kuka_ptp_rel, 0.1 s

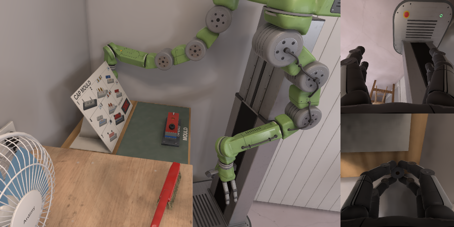R joints 32 28 22 45 148 107 133, 564 -486 857, 11 -2 -99, 94 -33 11, 2, tips 19 -9 146, 18 10 146, -18 10 146, -18 -9 146. L joints -8 -58 25 98 155 90 -109, 98 189 695, -17 0 -99, 0 -100 0, 126, tips 18 74 147, 18 -74 147, -18 -74 147, -18 74 147. Torso joints 766. Base. Camera 607 797 1520, -28 -80 -53, -96 27 10

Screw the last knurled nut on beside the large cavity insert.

R: PTP_REL {A1 -0.44, A2 3.50, A3 -0.72, A4 -2.70, A5 -1.19, A6 1.10, A7 -1.23}
R: GRIP(0.0)
L: PTP_REL {A1 0.09, A2 -0.01, A3 0.00, A4 0.00, A5 0.00, A6 -0.02, A7 -0.08}
